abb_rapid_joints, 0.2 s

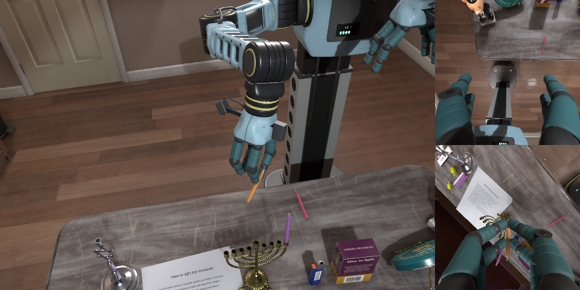R joints 100 52 -86 65 -102 97 55, 589 -435 1111, 16 -18 -97, -71 67 -23, 0, tips 19 -6 130, 19 7 131, -19 10 131, -19 -9 131. L joints 128 -2 -100 65 -51 97 -24, 432 -67 1223, 0 0 -100, 0 -100 0, 112, tips 19 66 131, 19 -66 131, -19 -66 131, -19 66 131. Torso joints 735. Camera 1060 -533 1609, -75 6 -66, 14 99 -7
T_ROB_R: MoveAbsJ [99.7,52.3,-85.7,65.4,-101.7,96.5,54.8], vmax, fine, tool0;
T_ROB_R: g_MoveTo 0.0;
T_ROB_R: Set_thumb [18.6,-5.9,130.4];
T_ROB_R: Set_index [18.6,7.4,130.6];
T_ROB_R: Set_middle [-18.6,9.6,131.3];
T_ROB_R: Set_ring [-18.6,-9.0,131.3];
T_ROB_L: MoveAbsJ [128.3,-1.8,-99.6,65.2,-51.0,97.1,-23.8], vmax, fine, tool0;
T_ROB_L: g_MoveTo 111.7;
T_ROB_L: Set_thumb [18.6,66.1,131.0];
T_ROB_L: Set_index [18.6,-66.1,131.0];
T_ROB_L: Set_middle [-18.6,-66.1,131.0];
T_ROB_L: Set_ring [-18.6,66.1,131.0];
Set_torso [735.2];

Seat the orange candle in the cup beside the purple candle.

T_ROB_R: MoveAbsJ [94.6,60.9,-78.4,70.1,-92.4,83.0,62.0], vmax, fine, tool0;
T_ROB_R: Set_thumb [18.6,-3.6,130.3];
T_ROB_R: Set_index [18.6,3.4,129.4];
T_ROB_R: Set_middle [-18.6,3.9,129.5];
T_ROB_R: Set_ring [-18.6,-3.8,129.2];
T_ROB_L: MoveAbsJ [128.3,-1.8,-99.6,65.1,-51.0,97.2,-23.9], vmax, fine, tool0;
